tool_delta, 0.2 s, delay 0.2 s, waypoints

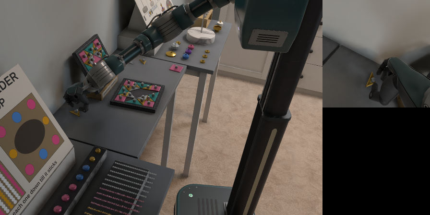R -264 821 1061, -4 100 1, -88 -5 48, 13, tips 17 27 106, 17 67 108, 7 43 74, -10 40 66, -21 40 59. Base. Camera 1640, 5 60 80, 100 -8 0

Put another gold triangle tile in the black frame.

R501501500499500500501t500499500i499500500m500500499r500500499l500500500 B500499500
